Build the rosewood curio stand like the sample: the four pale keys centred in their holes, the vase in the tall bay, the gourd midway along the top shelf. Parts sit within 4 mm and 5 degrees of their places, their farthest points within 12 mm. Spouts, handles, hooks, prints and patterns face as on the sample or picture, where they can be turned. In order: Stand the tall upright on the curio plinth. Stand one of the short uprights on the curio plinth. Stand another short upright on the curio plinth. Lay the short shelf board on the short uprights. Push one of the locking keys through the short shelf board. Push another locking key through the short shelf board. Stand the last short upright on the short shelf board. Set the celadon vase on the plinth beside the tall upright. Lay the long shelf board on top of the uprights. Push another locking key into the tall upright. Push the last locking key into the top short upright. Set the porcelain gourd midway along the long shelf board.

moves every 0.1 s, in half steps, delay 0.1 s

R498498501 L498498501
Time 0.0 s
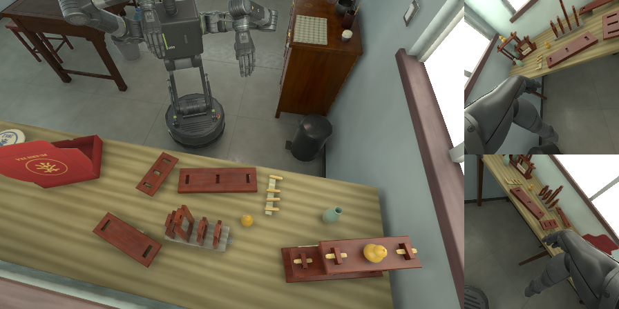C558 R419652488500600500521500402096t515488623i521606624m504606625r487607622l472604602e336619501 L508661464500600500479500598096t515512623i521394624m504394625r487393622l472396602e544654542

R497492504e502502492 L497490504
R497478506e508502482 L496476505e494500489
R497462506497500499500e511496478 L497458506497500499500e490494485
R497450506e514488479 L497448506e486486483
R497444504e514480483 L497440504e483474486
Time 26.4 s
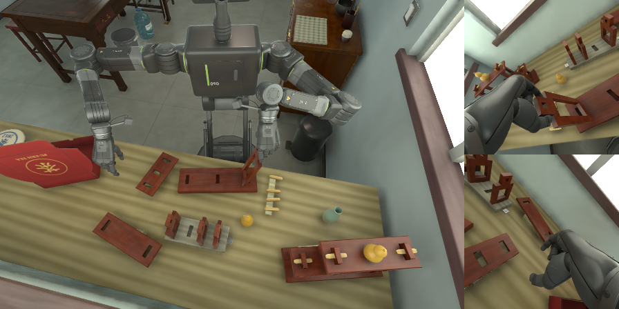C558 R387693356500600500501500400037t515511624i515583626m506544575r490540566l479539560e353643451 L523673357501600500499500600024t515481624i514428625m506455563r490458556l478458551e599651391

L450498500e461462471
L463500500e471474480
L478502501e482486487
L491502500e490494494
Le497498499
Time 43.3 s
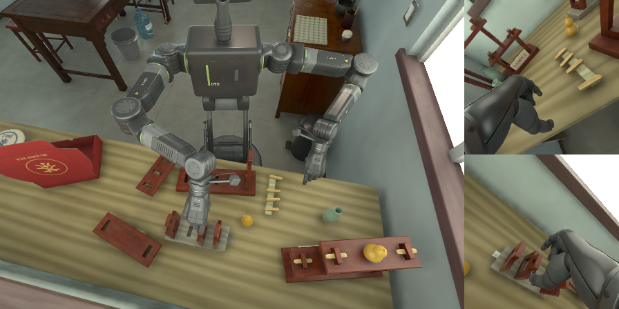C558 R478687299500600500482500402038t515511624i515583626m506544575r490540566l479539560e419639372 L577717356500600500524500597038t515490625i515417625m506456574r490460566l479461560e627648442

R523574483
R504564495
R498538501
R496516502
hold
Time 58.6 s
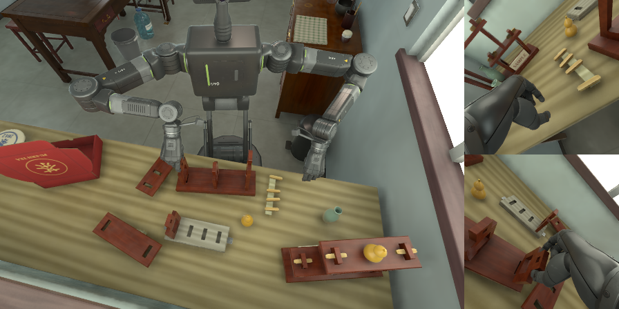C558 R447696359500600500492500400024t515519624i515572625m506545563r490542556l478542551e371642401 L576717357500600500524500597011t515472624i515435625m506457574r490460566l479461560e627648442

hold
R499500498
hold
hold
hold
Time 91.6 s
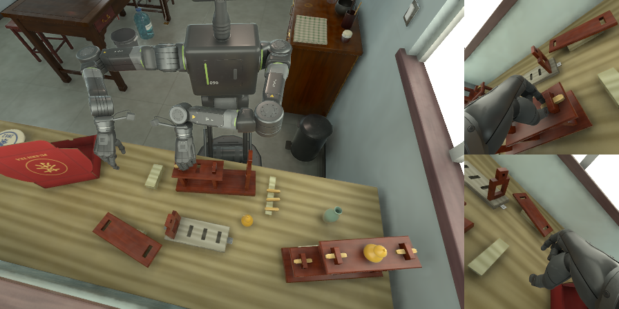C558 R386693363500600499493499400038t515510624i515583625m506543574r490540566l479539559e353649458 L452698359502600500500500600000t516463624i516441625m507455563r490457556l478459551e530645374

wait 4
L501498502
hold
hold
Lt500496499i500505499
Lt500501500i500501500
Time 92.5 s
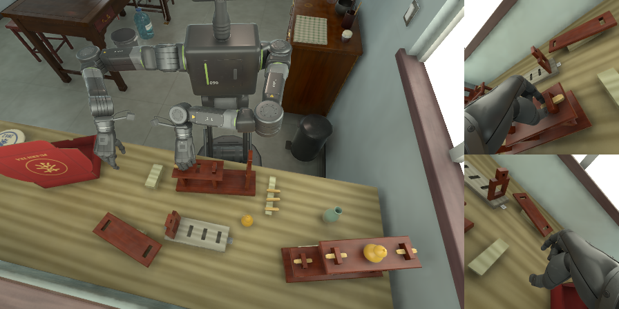C558 R386693363500600499493499400038t515510624i515583625m506543574r490540566l479539559e353649458 L451698359502600500500500600000t516463624i516441625m507455563r490457556l478459551e530645374

Li500499500
Lt500502500i500499500
Lt500502500i500498500
Lt500503500i500497500
Lt500505500i500495500m500502503r500502504l500500502
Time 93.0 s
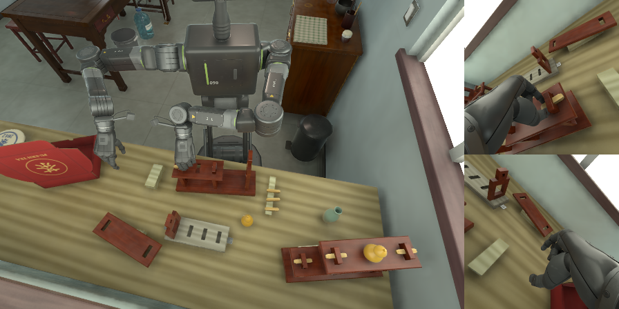C558 R386693363500600499493499400038t515510624i515583625m506543574r490540566l479539559e353649458 L451698359502600500500500600004t516466624i516439626m507455563r490457556l478459551e530645374

Lt500505500i500497500m500501504r500501503l500501503
Li499498500m500501507r500502507l501502506
Lm500500504r500500504l500501503
L504488500r500500504e496486500
L509468500m500500502r500500502l500500502
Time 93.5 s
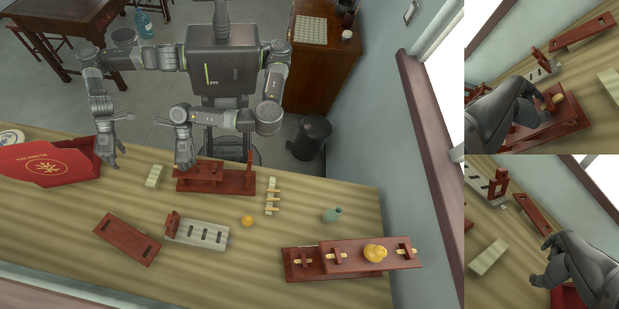C558 R386693363500600499493499400038t515510624i515583625m506543574r490540566l479539559e353649458 L451698359502600500500500600011t515471624i515435626m507456569r490459562l478460556e530645374

L524442494r500500502
L543418483
R503498501 L562408471500502500500m499500502r500501502l500500502e557436496
L573410462m499500502e573420501
L580414459m500500502
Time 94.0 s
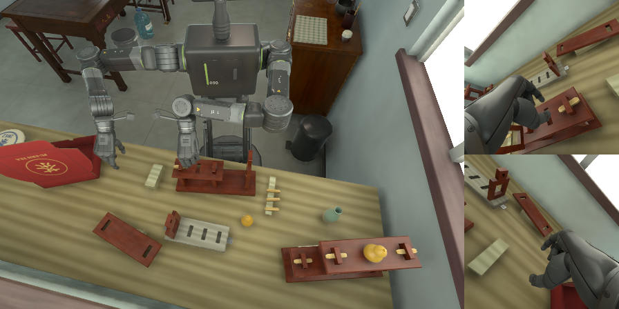C558 R386693363500600499493499400038t515510624i515583625m506543574r490540566l479539559e353650458 L458684356502600500501500600011t515471624i515435626m507456571r490459565l478460558e538636373

L584420459503502501500m500500502l501500501
L589428458
L596438459500504500500
L605448463e596482521
L613460468500504500500e604488528
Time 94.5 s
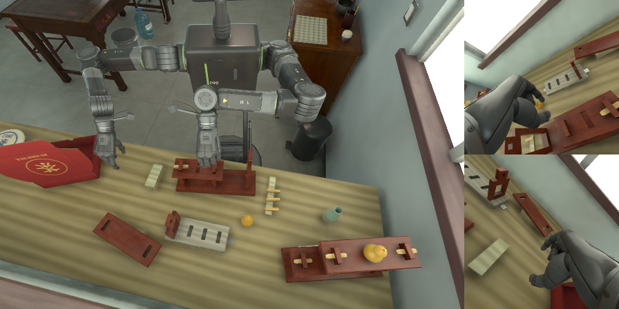C558 R386693363500600499493499400038t515510624i515583625m506543574r490540566l479539559e353650458 L479665346501600500503500600011t515471624i515435626m506457574r490460566l479460559e559625375

L617474473500504500500
L619488476500504500500
L617508481500504500500
L616528487500504500500
L608550493500504500500
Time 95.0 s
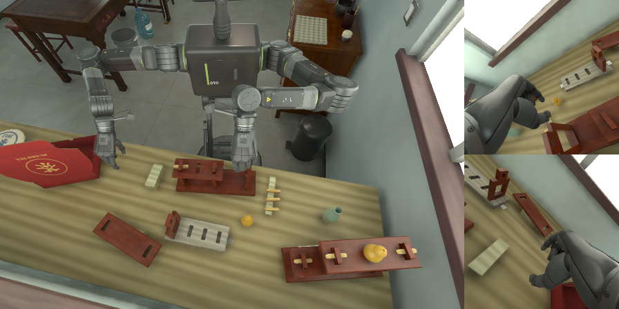C558 R386693363500600499493499400038t515510624i515583625m506543574r490540566l479539559e353650459 L507660339501600500506500600011t515471624i515435626m506457574r490460566l479460559e584626383

L598568501
L585584506500502500500
L571596509
L563604511500502500500
L560606513
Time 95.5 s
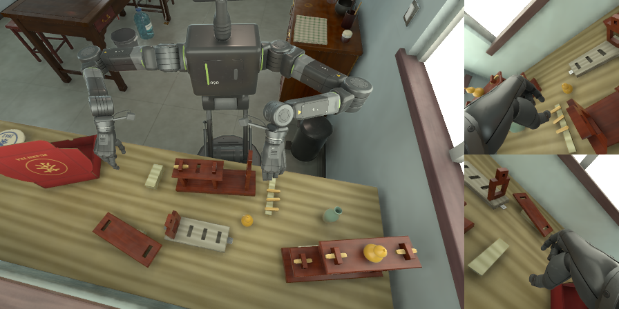C558 R386693363500600499493499400038t515510624i515583625m506543574r490540566l479539559e353650459 L529678339501600500509500600011t515471624i515435626m506457574r490460566l479460559e604638396

L558606514501502502500
L556608515501502502500
L552608512e529538545
L550608512e525532541
L539598508500502500500e517530532
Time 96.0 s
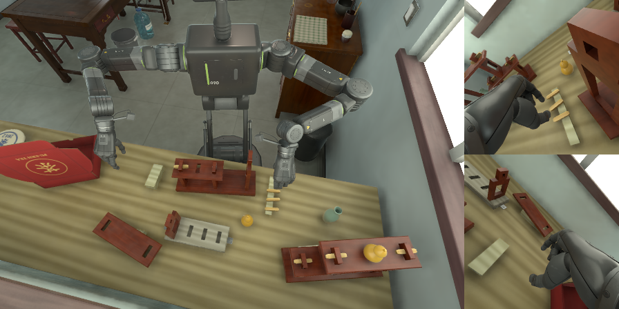C558 R386693363500600499493499400038t515510624i515583625m506543574r490540566l479539559e353650459 L543704342500600501510499599011t515471624i515435626m506457574r490460566l479460559e614650408

L526580506e508526519
L513552502
L504526500
L500506500
hold
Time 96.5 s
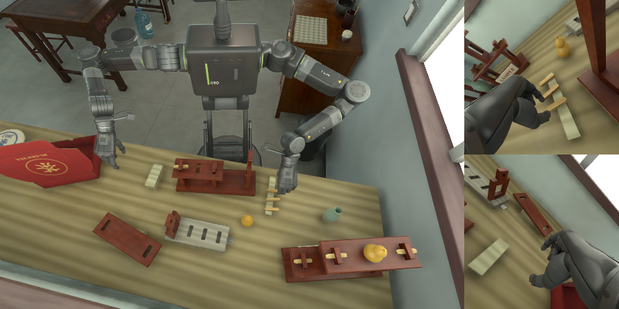C558 R386693363500600499493499400038t515510624i515583625m506543574r490540566l479539559e353650459 L549721344500600501511499599011t515471624i515435626m506457574r490460566l479460559e615656412

hold
hold
hold
L501498497
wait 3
L501516497498500501500
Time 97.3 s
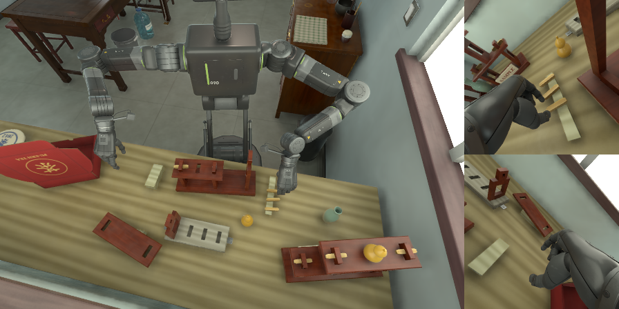C558 R386693363500600499493499400038t515510624i515583625m506543574r490540566l479539559e353650459 L549721343500600501511499599011t515471624i515435626m506457574r490460566l479460559e615656412

L502530495
L503536496
L502528499499502498500
L502518499
hold
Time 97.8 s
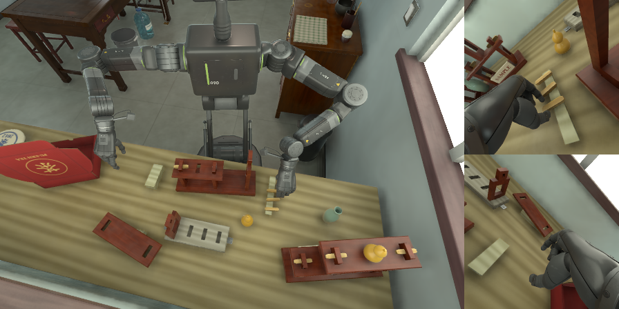C558 R386693363500600499493499400038t515510624i515583625m506543574r490540566l479539559e353650459 L549728343500600500512500599011t515471624i515435626m506457574r490460566l479460559e614659411

L501500502
L501498502
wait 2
Lt499498500i500503500
Lt499495500i500505500
Li501506500
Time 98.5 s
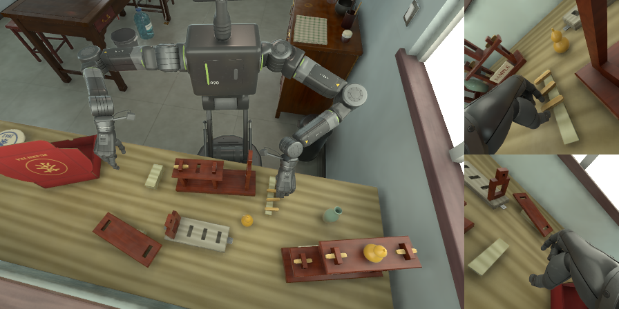C558 R386693363500600499493499400038t515510624i515583625m506543574r490540566l479539559e353650459 L549728343501600499512501599009t515471624i515436626m506457574r490460566l479460559e614659411

Lt500496500i501506500
Lt501496500i501506500
Lt500496500i500506500
Lt500499499i500503499
Lt501495498i501506497m500500499r500500499l500500499
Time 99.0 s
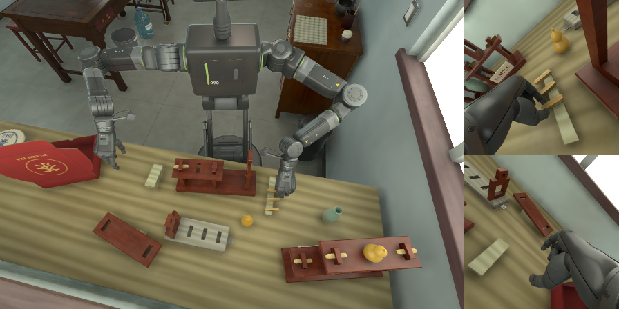C558 R386693363500600499493499400038t515510624i515583625m506543574r490540566l479539559e353650459 L549728343501600499512501599002t515466625i516442627m506456574r490460566l479460559e614659411

Lt501490497i502510496m500500497r500500497l500500497
Lt501489497
L500496500m500500497r500500497
L500480500m500500497r500500497l501499498
L499456503m500500497l501499498
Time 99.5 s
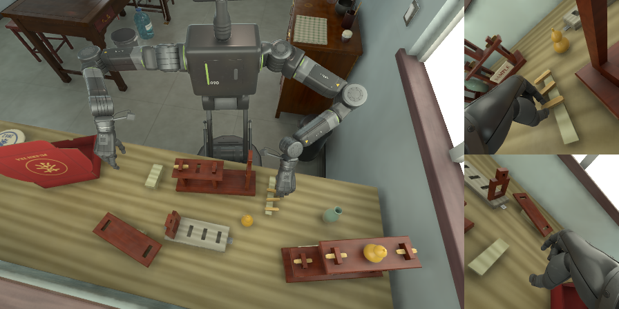C558 R386693363500600499493499400038t515510624i515583625m506543574r490540566l479539559e353650459 L549728343501600500512500599001t515465624i516443626m506456571r490460562l479460557e614659411

L495428507m500500497r500500497l501499498
L490406515m500500497r500500497l500500498e508460502
L485392522e507454501
L480384527501498502500m500500497r499499497l500500498e507454501
L477384529e503458496
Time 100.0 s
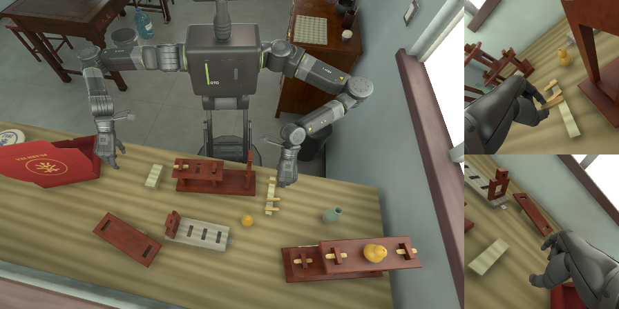C558 R386693363500600499493499400038t515510624i515583625m506543574r490540566l479539559e353650459 L546707346500600499512501599001t515465624i516443625m506456566r491460559l479460553e616652412

L476384531m500500497l500499498e498456492
L476384531
L474384532
L473384530500500500500m500499499r500498499
L475386530
